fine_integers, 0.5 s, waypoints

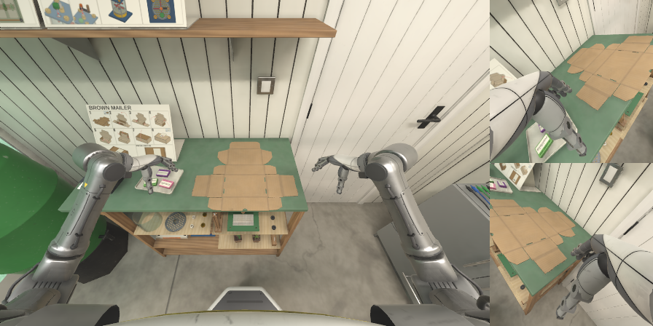R 529 -321 162, -7 16 -99, 91 42 0, 104, tips 9 -10 133, 25 112 135, 6 113 135, -11 113 131. L 528 321 161, -8 -15 -99, -91 42 1, 104, tips 9 10 133, 25 -112 135, 6 -113 135, -11 -113 131. Base. Head 0 48. Camera 133 0 695, 67 0 -74, 0 -100 0
52886,-32088,16165,-16091,-25240,-1421,10370,875,-1008,13304,2487,11239,13487,649,11279,13530,-1138,11325,13130,52780,32052,16119,16117,-25193,1326,10370,876,999,13306,2488,-11245,13485,649,-11258,13531,-1133,-11328,13127,0,0,0,4,8330

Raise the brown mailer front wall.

52887,-32073,16169,-16089,-25238,-1424,10370,876,-993,13308,2491,11222,13493,654,11266,13535,-1140,11305,13136,52781,32065,16116,16117,-25195,1329,7833,876,999,13306,1756,-11250,13480,583,-5415,10303,-1248,-5816,11004,6,-5,0,1,8363
